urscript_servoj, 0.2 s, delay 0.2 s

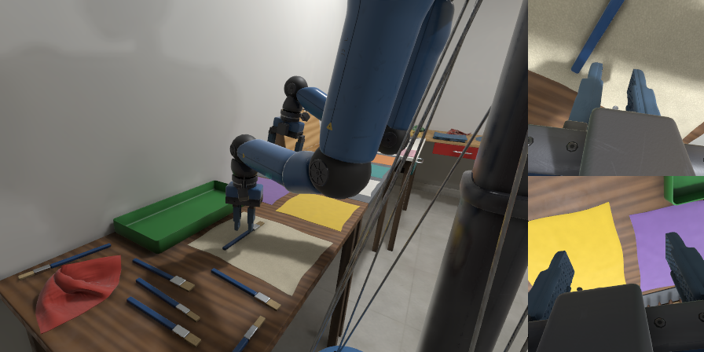R joints -3 -1 119 0 -110 -87, 441 -196 223, 14 1 -99, 99 0 14, 94. L joints -25 2 89 0 -90 -42, 411 61 70, 0 0 -100, -92 -40 0, 28. Torso joints 806. Base. Camera -2 626 456, 50 -80 -32, -84 -54 4
servoj([-0.0555, -0.0140, 2.0755, -0.0020, -1.9196, -1.5203]) # right
rq_move(0) # right
servoj([-0.4348, 0.0292, 1.5458, 0.0048, -1.5745, -0.7266]) # left
rq_move(180) # left
set_torso([0.806])
set_base([0.000, 0.000, 0.0000])

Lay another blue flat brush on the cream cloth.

servoj([-0.3727, -0.0817, 1.6857, -0.0012, -1.6034, -0.5271]) # left
rq_move(169) # left
set_base([0.000, 0.000, 0.0001])
